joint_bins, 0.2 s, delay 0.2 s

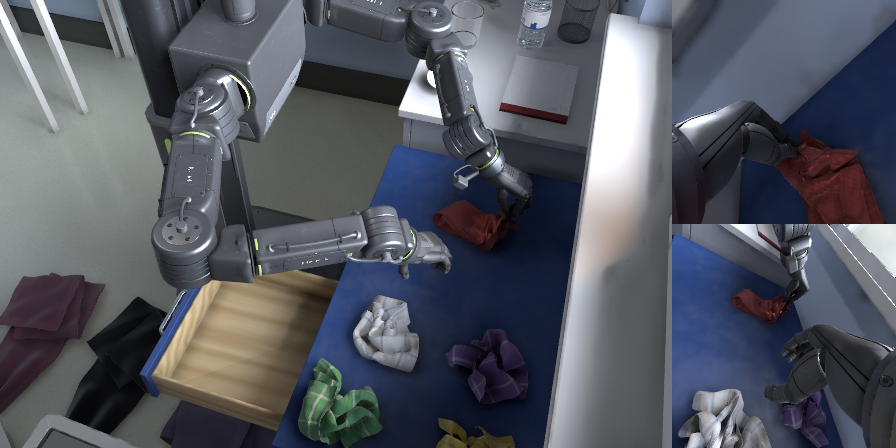R joints 98 75 -100 107 106 -52 -24, 496 -291 251, 0 1 -100, 64 77 0, 45, tips 13 11 104, 18 68 105, 4 68 105, -10 68 102, -23 69 92. L joints 83 6 -95 73 41 -66 77, 636 -58 189, 14 -1 -99, -99 4 -14, 0, tips 13 -31 105, 18 -43 106, 3 -42 106, -10 -39 103, -23 -40 92. Torso joints 564. Base. Camera 606 -992 1217, -23 60 -77, 95 32 -3

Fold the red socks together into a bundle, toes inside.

128 128 128 128 128 128 128 143 128 128 128 128 128 128 128 128 128 128 128 128 128 128 128 128 134 125 146 116 123 137 0 128 128 128 128 128 128 128 128 128 128 128 128 128 128 128 128 128 128 128
